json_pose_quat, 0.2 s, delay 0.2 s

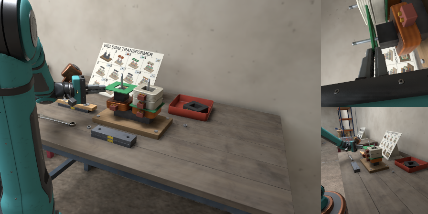R 528 180 158, 81 -59 0, 0 0 -100, 5. Camera -224 -523 520, 81 44 -39, 51 -86 8
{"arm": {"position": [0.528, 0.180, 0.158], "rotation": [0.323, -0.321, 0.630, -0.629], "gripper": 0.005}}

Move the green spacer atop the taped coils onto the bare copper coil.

{"arm": {"position": [0.531, 0.180, 0.144], "rotation": [0.320, -0.318, 0.629, -0.633], "gripper": 0.000}}
